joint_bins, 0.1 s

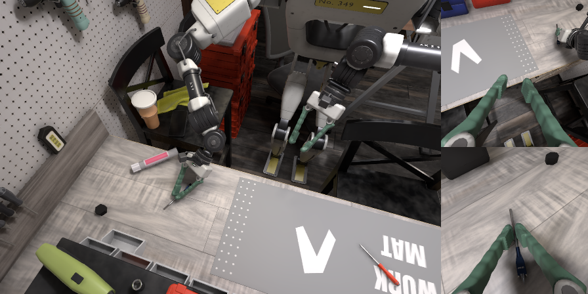R joints 85 40 -81 80 -26 -62 -60, 763 -408 20, 67 -37 -64, -49 -87 0, 4. L joints 124 9 -95 115 -75 -34 -16, 555 -42 221, 54 -30 -79, -49 -87 0, 30. Torso joints 441. Camera 1091 -109 896, -54 -20 -82, -32 95 -2

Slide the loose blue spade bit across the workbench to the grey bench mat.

123 127 131 139 124 116 133 11 128 128 128 128 128 128 128 61 128
